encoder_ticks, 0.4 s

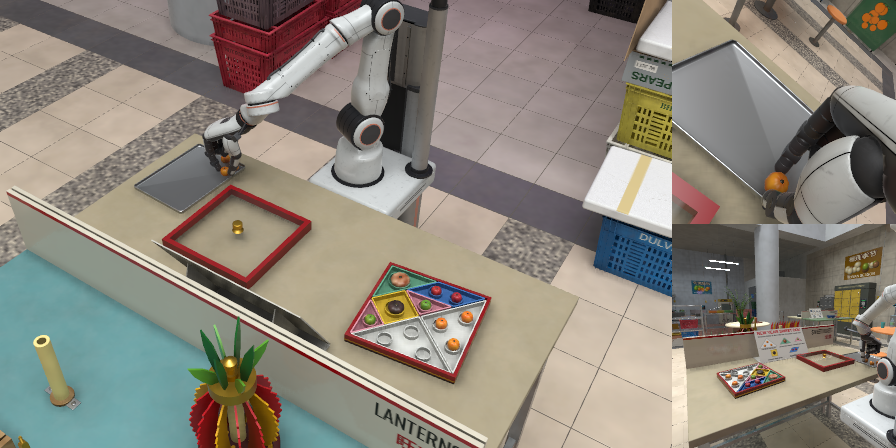R joints 27 -14 136 -58 53 71, 383 -272 41, 0 0 -100, 13 -99 0, 10, tips 21 44 176, 22 87 178, 9 62 98, -14 57 87, -30 57 78. Torso joints 342. Base. Camera 1650 963 1348, -63 -41 -66, -56 83 2
2351,1885,3596,1383,2648,2853,10,21,44,176,22,87,178,9,62,98,-14,57,87,-30,57,78,342,0,0,2048

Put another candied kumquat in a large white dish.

2352,1862,3571,1402,2688,2795,0,22,54,174,23,78,175,9,62,92,-14,59,81,-30,58,74,342,0,0,2048
